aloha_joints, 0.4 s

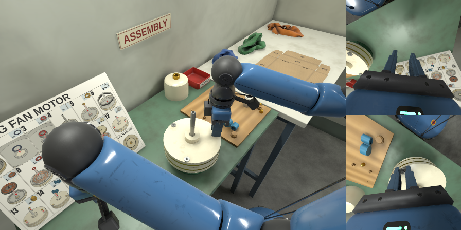R joints -30 5 100 0 -105 -10, 410 -23 114, 0 0 -100, -64 77 0, 17. L joints 23 3 112 7 -111 -50, 440 340 176, 13 -7 -99, 50 87 0, 34. Torso joints 788. Base. Camera 198 372 618, 51 -49 -71, -72 -70 -3
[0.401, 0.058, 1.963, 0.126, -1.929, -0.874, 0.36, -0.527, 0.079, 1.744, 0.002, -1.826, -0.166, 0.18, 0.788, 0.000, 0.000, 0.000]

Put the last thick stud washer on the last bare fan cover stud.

[0.401, 0.058, 1.963, 0.126, -1.929, -0.874, 0.36, -0.527, 0.079, 1.744, 0.002, -1.823, -0.166, 0.34, 0.788, 0.000, 0.000, 0.000]
